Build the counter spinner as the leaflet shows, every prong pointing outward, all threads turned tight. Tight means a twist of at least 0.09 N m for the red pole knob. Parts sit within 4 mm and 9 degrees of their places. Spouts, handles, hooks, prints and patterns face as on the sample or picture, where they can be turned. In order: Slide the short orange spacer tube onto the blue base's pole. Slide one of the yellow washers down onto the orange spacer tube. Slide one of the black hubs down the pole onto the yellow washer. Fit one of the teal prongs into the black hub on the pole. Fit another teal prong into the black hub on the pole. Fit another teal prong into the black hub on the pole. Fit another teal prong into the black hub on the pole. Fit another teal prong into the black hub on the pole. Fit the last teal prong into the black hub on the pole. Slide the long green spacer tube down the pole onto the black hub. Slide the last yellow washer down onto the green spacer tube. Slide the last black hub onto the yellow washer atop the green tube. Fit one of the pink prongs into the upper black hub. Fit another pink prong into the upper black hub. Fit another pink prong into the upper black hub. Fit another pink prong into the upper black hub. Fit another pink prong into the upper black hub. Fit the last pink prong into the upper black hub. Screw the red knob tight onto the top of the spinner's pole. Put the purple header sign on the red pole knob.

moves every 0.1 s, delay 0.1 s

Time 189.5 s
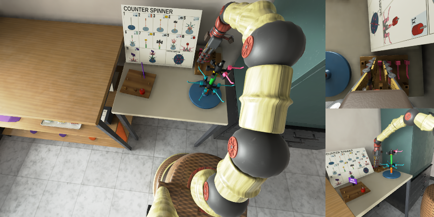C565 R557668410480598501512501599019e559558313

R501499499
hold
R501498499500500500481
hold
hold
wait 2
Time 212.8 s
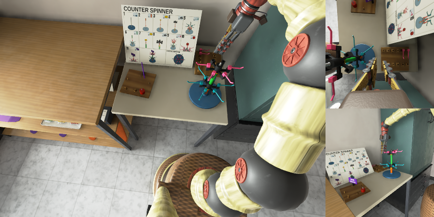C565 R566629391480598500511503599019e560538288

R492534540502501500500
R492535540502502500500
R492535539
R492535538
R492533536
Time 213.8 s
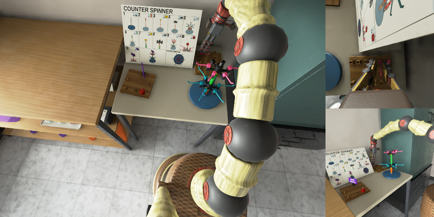C566 R559661425480598501513501599019e560566322

hold
hold
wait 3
R500499499
R500502499
R501507499
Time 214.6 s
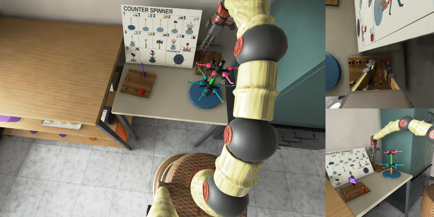C565 R559661426480598502513501599019e560567323

R501512498
R501514498
R501512498
R501508499
R500503499
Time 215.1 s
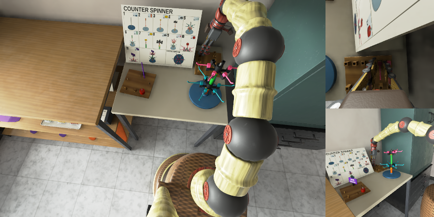C566 R559668426480598502513501599019e560569324

hold
hold
R501498498500500501480
hold
R501499499500500500500
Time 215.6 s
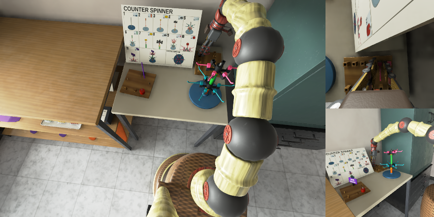C565 R559669426479598502513501599019e560569324

hold
hold
hold
hold
hold
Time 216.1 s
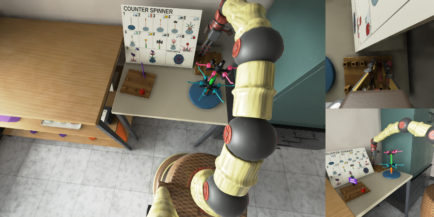C565 R559669426479598502513501599013e560569324

hold
hold
R501496499
R501493498
R501486498
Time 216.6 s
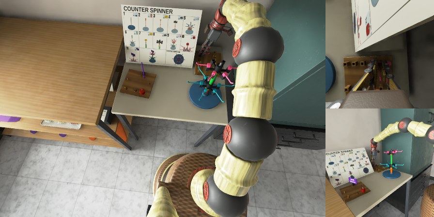C566 R559668426479598502513501599012e560569324

R501479498
R501470496500499500500
R502465492500496500500
R503461485500490500500
R503461477500485500500
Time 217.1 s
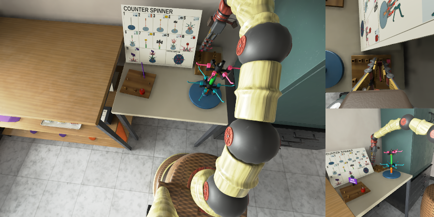C566 R559655423480598501508500600012e560564321

R503463471499483500500
R503466468499481500500
R503468466499480500500
R503469465499480500500
R504470464499481500500
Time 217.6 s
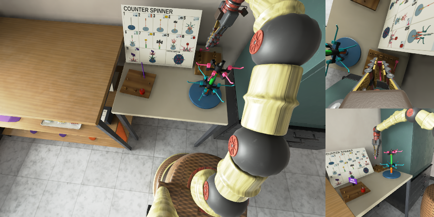C565 R561637408480598494475501597012e560553310

R504471463499481499500
R504471463499480499500
R504472462499480500500
R504474462499481500500
R505475460499481500500
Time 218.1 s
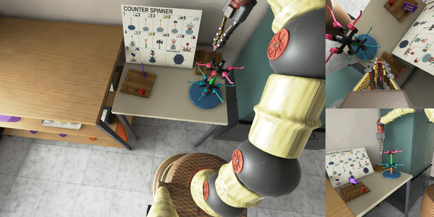C565 R563622389484598488443501582012e558541296

R506478460499481499500
R506482461499482499500
R506487465499487500500
R505492471499492500500
R504497481499496500500
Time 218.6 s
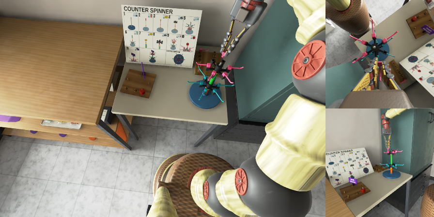C565 R566613370489598484422501562012e556533280

R502500491
R501501497
hold
hold
hold
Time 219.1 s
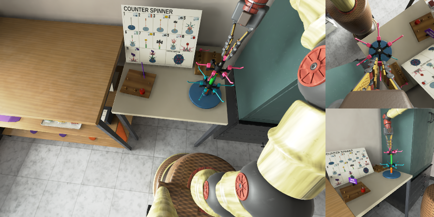C565 R566613367489598482420502560012e556532276

hold
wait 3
R501499498
R501501498
R501503498
R501505499500501501500
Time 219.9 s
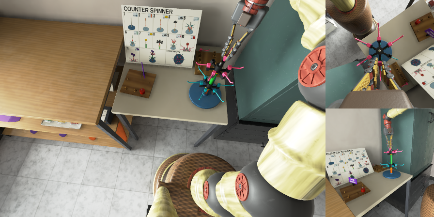C565 R566614367489598483420502560012e556532276

R501507499
R500509498
R500511497
R500512496
R500513496
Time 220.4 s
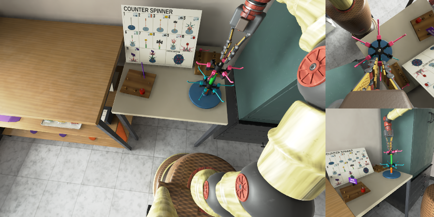C565 R566619367489598483421501561012e556532276

R499513496
R499516496
R499518496
R499519496
hold
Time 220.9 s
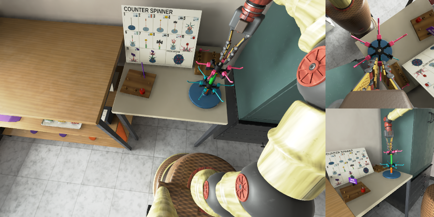C565 R567619368488598484421501561012e556532277

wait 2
R499517496
R500515497
R500509497
R500504497
R502500496499505500500
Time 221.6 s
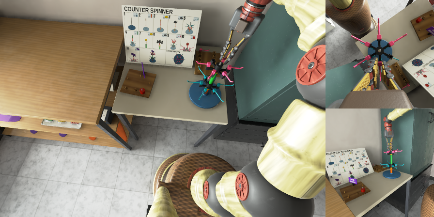C565 R567619368488598483421501561012e557533278

R503497495500510500500
R505496493500514500500
R505496492500517500500
R505497492500518500500
R505498493500518500500
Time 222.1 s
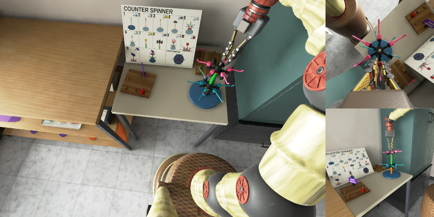C565 R568619365485598485434501575012e557531273

R504498492500518500500
R504499492500518500500
R503498492500518500500
R503499492499518500500
R502498492499518500500
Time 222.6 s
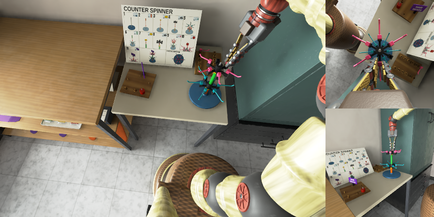C565 R570619361482598492463501593012e557530267

R502499492500517501500
R502498492500517500500
R501498492500517500500
R500498493500515500500
R500499494500512500500
